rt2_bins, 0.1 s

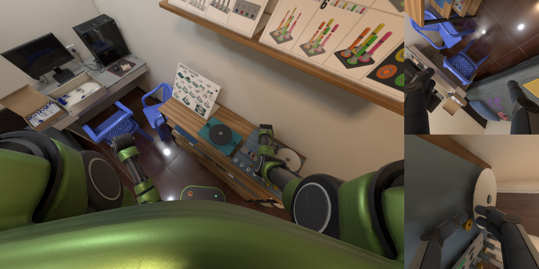R 461 -488 45, -39 -73 -56, -26 -50 83, 13, tips 0 -16 146, 12 14 146, -12 14 146. L 327 461 215, 42 39 -82, -90 5 -44, 126, tips 0 75 145, 12 -74 147, -12 -74 147. Base. Camera 95 5 981, 44 4 -90, 8 -100 0

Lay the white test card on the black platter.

0 127 125 127 128 128 128 228 128 128 128 128 128 128 128 128 128 128 128 128 128 128 128 0 128 128 128 128 128 128 128 128 128 128 128 128
